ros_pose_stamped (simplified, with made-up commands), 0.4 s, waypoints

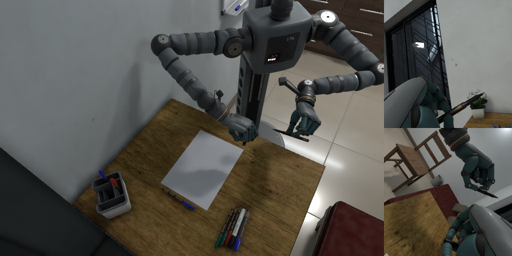R 391 -219 862, 41 13 -90, 39 87 30, 0, tips 18 35 106, 19 55 108, 7 45 63, -10 43 56, -22 42 51. L 464 -99 949, 56 -63 -53, -71 -3 -71, 0, tips 17 -36 107, 19 -55 108, 7 -45 63, -10 -43 56, -22 -42 51. Camera 885 -458 1656, -61 6 -79, 20 98 -8
right_pose: {position: {x: 0.3911, y: -0.2193, z: 0.8617}, orientation: {x: 0.227, y: 0.948, z: 0.112, w: 0.190}}
right_gripper: {position: 0.0001}
right_thumb: {thumb_x: 0.0179, thumb_y: 0.0350, thumb_z: 0.1057}
right_index: {index_x: 0.0187, index_y: 0.0552, index_z: 0.1078}
right_middle: {middle_x: 0.0067, middle_y: 0.0450, middle_z: 0.0630}
right_ring: {ring_x: -0.0102, ring_y: 0.0433, ring_z: 0.0555}
right_little: {little_x: -0.0218, little_y: 0.0416, little_z: 0.0510}
left_pose: {position: {x: 0.4641, y: -0.0992, z: 0.9491}, orientation: {x: -0.532, y: 0.695, z: -0.481, w: 0.035}}
left_gripper: {position: 0.0000}
left_thumb: {thumb_x: 0.0172, thumb_y: -0.0362, thumb_z: 0.1066}
left_index: {index_x: 0.0187, index_y: -0.0547, index_z: 0.1080}
left_middle: {middle_x: 0.0067, middle_y: -0.0451, middle_z: 0.0630}
left_ring: {ring_x: -0.0099, ring_y: -0.0432, ring_z: 0.0558}
left_little: {little_x: -0.0220, little_y: -0.0416, little_z: 0.0513}

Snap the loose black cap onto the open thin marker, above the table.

right_pose: {position: {x: 0.4640, y: -0.2380, z: 0.8529}, orientation: {x: 0.263, y: 0.905, z: 0.169, w: 0.289}}
right_gripper: {position: 0.0000}
right_thumb: {thumb_x: 0.0189, thumb_y: 0.0439, thumb_z: 0.1009}
right_index: {index_x: 0.0207, index_y: 0.0480, index_z: 0.1036}
right_ring: {ring_x: -0.0103, ring_y: 0.0436, ring_z: 0.0553}
right_little: {little_x: -0.0214, little_y: 0.0416, little_z: 0.0510}
left_pose: {position: {x: 0.4646, y: -0.0995, z: 0.9488}, orientation: {x: -0.532, y: 0.696, z: -0.481, w: 0.036}}
left_thumb: {thumb_x: 0.0189, thumb_y: -0.0526, thumb_z: 0.0973}
left_index: {index_x: 0.0232, index_y: -0.0369, index_z: 0.0945}
left_middle: {middle_x: 0.0067, middle_y: -0.0444, middle_z: 0.0630}
left_ring: {ring_x: -0.0100, ring_y: -0.0434, ring_z: 0.0555}
left_little: {little_x: -0.0209, little_y: -0.0408, little_z: 0.0511}
